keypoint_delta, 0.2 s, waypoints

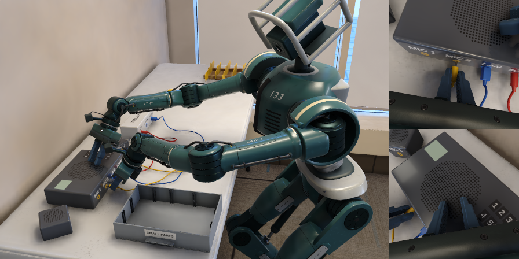R -380 708 1153, -41 79 -46, -75 0 66, 25. L -298 751 1062, -56 82 13, 23 0 97, 11. Base. Camera 1525, -2 46 89, 100 4 0

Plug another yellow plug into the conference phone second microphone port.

R500519498511507503504508509 L495501501497500490502500509 B500500500
